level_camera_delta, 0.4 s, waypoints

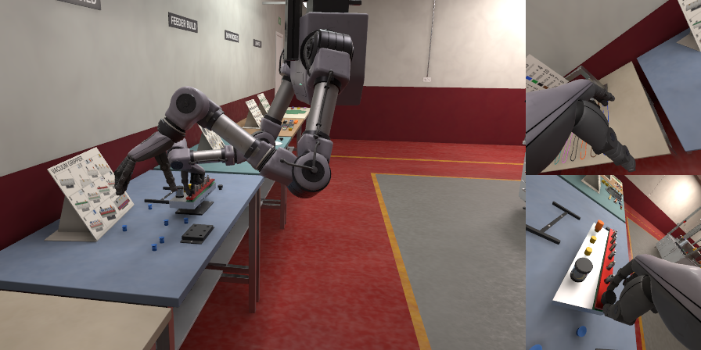R -285 491 1699, -1 100 0, 43 0 90, 11, tips 14 28 124, 22 64 126, 5 45 63, -12 43 56, -28 40 51. L -267 280 992, 0 100 0, 100 0 10, 96, tips 15 12 123, 26 -105 124, 5 -106 125, -16 -106 122, -40 -102 103. Base. Camera 615, 0 24 97, 100 -1 0

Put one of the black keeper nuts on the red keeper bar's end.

R501500500500508499505t500497500i500503500m500500500r500500500l500500500 L500500500500500500500i500500500m500500500 B500500500
